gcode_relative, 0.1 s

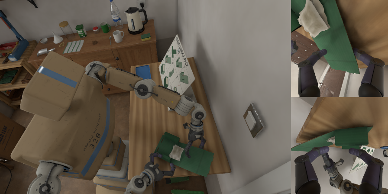R 413 -62 60, 43 67 -60, -82 57 5, 49, tips 0 -34 135, 0 31 132. L 553 -8 38, 0 -52 -85, 72 59 -36, 66, tips 0 42 142, 0 -41 143. Base. Camera 481 -304 922, -21 58 -79, 98 14 -16

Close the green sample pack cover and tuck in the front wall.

T1 G91 G1 X-0.4 Y2.3 Z-1.2 A0.0 B0.0 C0.0 S49.0
T1 M100 (thumb) 0.0 -0.3 -1.4
T2 G91 G1 X-1.1 Y-0.1 Z-0.2 A0.0 B0.0 C0.0 S65.9
